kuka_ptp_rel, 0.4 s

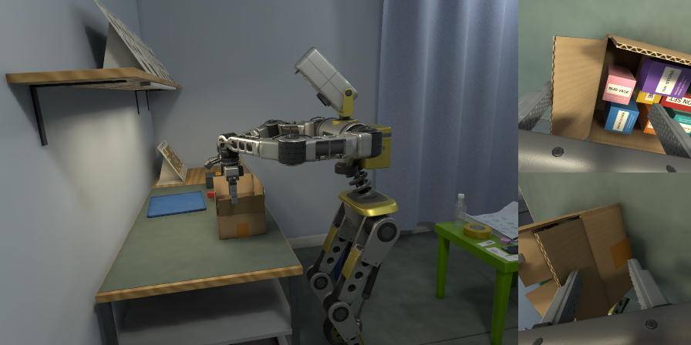R joints 90 55 -103 70 140 -71 2, 516 -256 141, 0 70 -71, 0 -71 -70, 55. L joints 92 18 -88 74 91 -93 56, 515 69 171, 0 0 -100, 0 -100 0, 110. Torso joints 406. Base. Camera 598 1318 556, -14 -96 -23, -98 16 -6

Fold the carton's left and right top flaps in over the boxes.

R: PTP_REL {A1 -0.19, A2 -2.13, A3 0.39, A4 4.43, A5 -1.55, A6 4.76, A7 4.85}
R: GRIP(55.2)
L: PTP_REL {A1 0.58, A2 -8.59, A3 -0.01, A4 -6.97, A5 0.34, A6 -0.18, A7 1.64}
SET_torso({t1 4.3})
